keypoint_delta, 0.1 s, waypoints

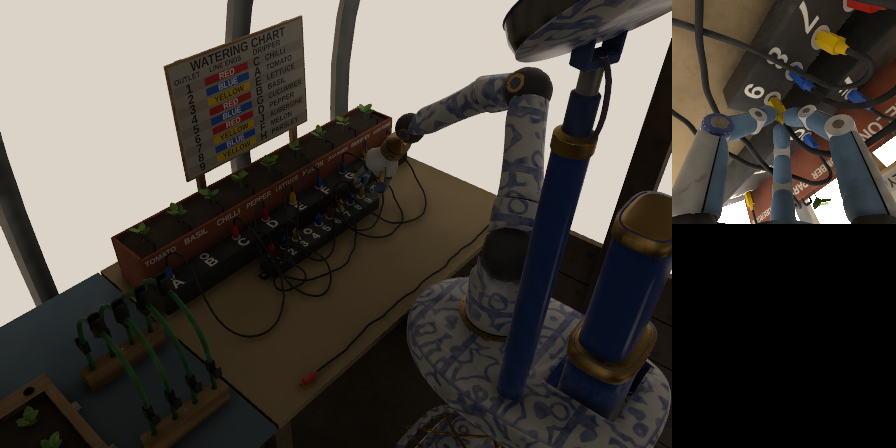R 62 956 1399, -44 85 29, -71 -53 47, 8, tips 0 -17 146, 9 3 144, -9 2 143. Base. Camera 1037, -1 62 79, 100 1 0

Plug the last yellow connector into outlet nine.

R498509501494495503506504495t500501499i490499495m510499495 B500500500
